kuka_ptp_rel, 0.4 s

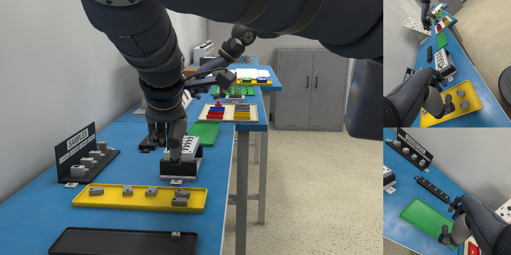R joints 112 67 -123 107 78 -41 27, 553 -306 110, 0 0 -100, 94 33 0, 22, tips 17 21 107, 17 72 108, 6 44 74, -10 41 66, -21 39 60. L joints 111 56 -127 127 82 -31 8, 416 131 79, 0 0 -100, -44 90 0, 11, tips 18 -28 107, 18 -65 108, 6 -44 74, -10 -40 66, -21 -39 59. Torso joints 685. Base. Camera 73 739 331, 44 -86 -26, -89 -45 -1

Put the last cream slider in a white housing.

R: PTP_REL {A1 -0.27, A2 0.01, A3 -0.12, A4 -0.13, A5 -0.14, A6 0.35, A7 -0.03}
R: GRIP(21.7)
L: PTP_REL {A1 -13.97, A2 8.09, A3 15.58, A4 -5.89, A5 26.26, A6 -15.74, A7 -50.73}
L: GRIP(11.2)
SET_torso({t1 2.1})
